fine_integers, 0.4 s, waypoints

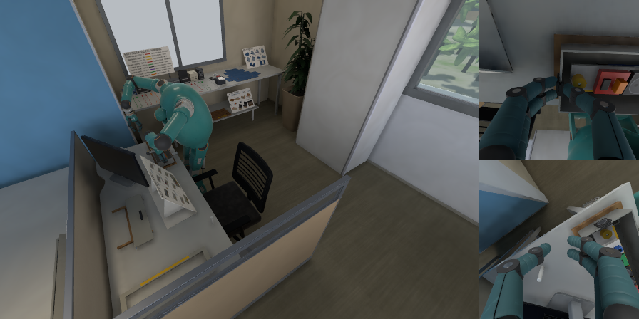R 351 -239 891, 0 0 -100, -87 50 0, 25, tips 0 -22 146, 12 21 146, -12 20 146. L 253 201 822, -16 2 -99, -2 -100 -2, 6, tips 0 13 145, 12 -10 146, -12 -10 146. Base. Camera 348 1486 1815, -38 -65 -66, -85 53 -3
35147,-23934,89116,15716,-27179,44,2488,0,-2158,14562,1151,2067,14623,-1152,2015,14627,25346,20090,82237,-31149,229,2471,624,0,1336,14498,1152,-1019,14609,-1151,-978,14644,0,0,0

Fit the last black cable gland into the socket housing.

35142,-23928,89128,15716,-27179,46,2439,0,-2081,14621,1151,2137,14595,-1152,2091,14595,25344,20096,81547,-31143,225,2444,0,0,-138,13836,1152,95,14159,-1152,316,14145,-7,-8,-1
